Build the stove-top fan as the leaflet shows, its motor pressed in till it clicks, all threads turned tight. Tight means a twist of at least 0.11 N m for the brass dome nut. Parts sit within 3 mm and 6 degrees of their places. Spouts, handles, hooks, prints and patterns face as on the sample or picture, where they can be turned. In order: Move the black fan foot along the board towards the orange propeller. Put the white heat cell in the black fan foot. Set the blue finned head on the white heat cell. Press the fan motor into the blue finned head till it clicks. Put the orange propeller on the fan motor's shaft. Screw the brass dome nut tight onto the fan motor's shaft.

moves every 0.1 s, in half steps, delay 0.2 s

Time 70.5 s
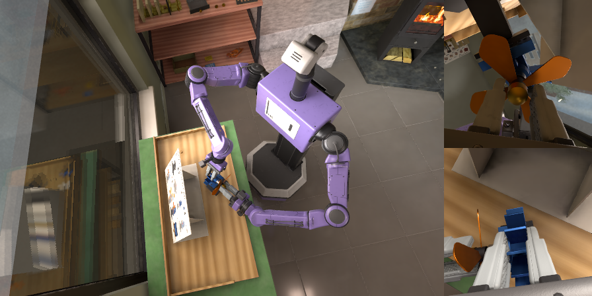C566 R456785333466587464427500568023e446720430 L471794324426501567440452436031e590765284

L500500500610498398500
L500500500610498398500
L500500500610498398500
L500500500612498397500
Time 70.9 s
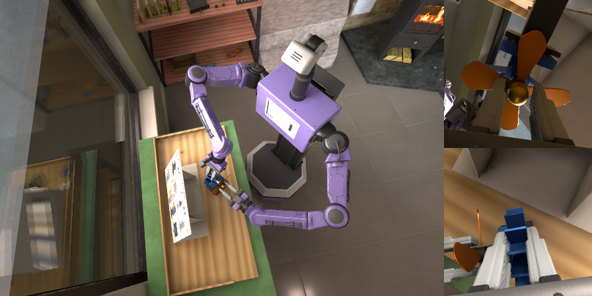C566 R456785333466587464427500568023e446720430 L471794324426502567436529429031e588760283

L499500498612498397500
L499500498612498397500
L499500498613498399500
L500500500611498400500
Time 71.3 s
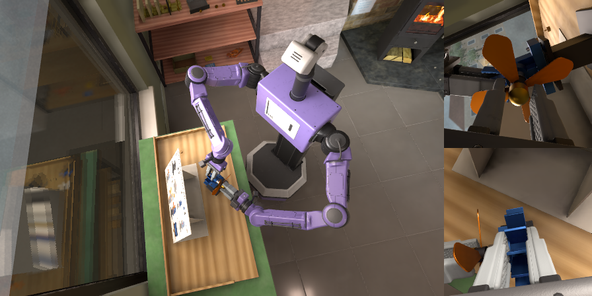C566 R456785333466587464427500568023e446720430 L471794324426502568471589466031e586755282

L500502500610498398500
L500500500610498398500
L500500500612498397500
L500500500612498397500
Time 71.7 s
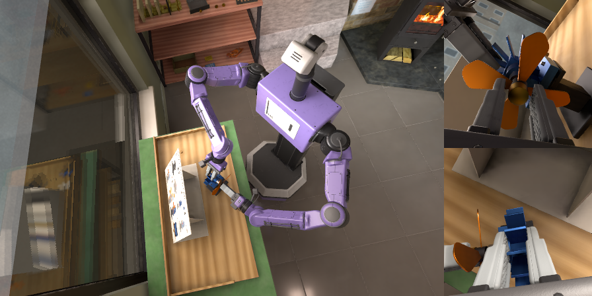C566 R456785333466587464427500568023e446720430 L471794324426501568523594524031e583750281

L500500500612498397500
L500500500610498398500
L500500500610498398500
L500500500610498398500
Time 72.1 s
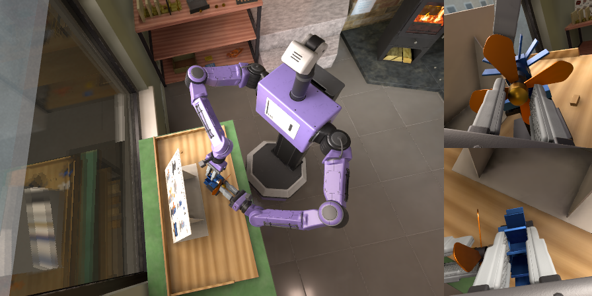C566 R456785333466587464427500568023e446720430 L471794324427501568562541567031e580746281

L500500500612498397500
L500500500612496397500
L499500498612496397500
L500500500612498397500
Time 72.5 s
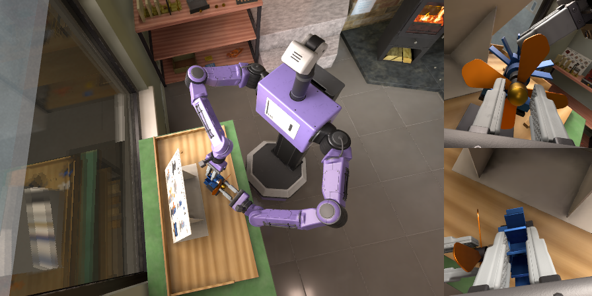C566 R456785333466587464427500568023e446720430 L471794324427501568563463569031e578742282

L500500500612498397500
L500500500600498409469
L500500500547498457500
L500500500483500514500
